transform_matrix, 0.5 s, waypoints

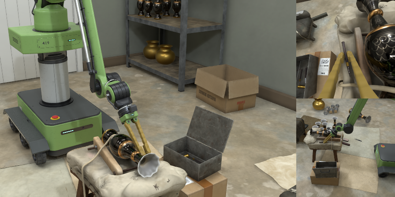R 943 14 338, 64 8 -77, 12 -99 0, 8. Camera 1983 -653 1026, -78 51 -36, 55 84 1
matrix: 0.762 0.119 0.636 0.943 0.092 -0.993 0.075 0.014 0.641 0.001 -0.768 0.338; gripper: 0.008

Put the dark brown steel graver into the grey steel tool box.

matrix: 0.763 0.120 0.635 0.943 0.092 -0.993 0.077 0.015 0.640 -0.001 -0.768 0.392; gripper: 0.000
